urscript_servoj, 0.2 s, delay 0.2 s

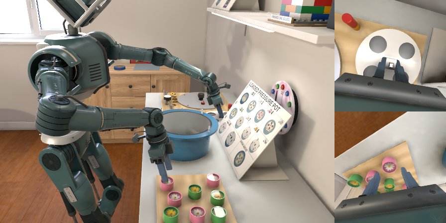R joints 82 66 -102 114 -114 67 -121, 447 -300 73, 25 -2 -97, 8 100 0, 58. L joints 79 32 -101 51 -100 53 34, 669 321 38, 37 7 -93, 16 -99 -1, 24. Torso joints 465. Base. Camera 534 -1089 635, -10 91 -39, 99 12 1
servoj([1.4381, 1.1473, -1.7716, 1.9892, -1.9862, 1.1609, -2.1169]) # right
rq_move(120) # right
servoj([1.3801, 0.5669, -1.7544, 0.8852, -1.7436, 0.9230, 0.5939]) # left
rq_move(200) # left
set_torso([0.465])
set_base([0.000, 0.000, 0.0000])

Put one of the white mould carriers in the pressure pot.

servoj([1.4381, 1.1488, -1.7718, 1.9910, -1.9872, 1.1609, -2.1163]) # right
servoj([1.4589, 0.6113, -1.7451, 0.9746, -1.7450, 1.0039, 0.6184]) # left
rq_move(254) # left
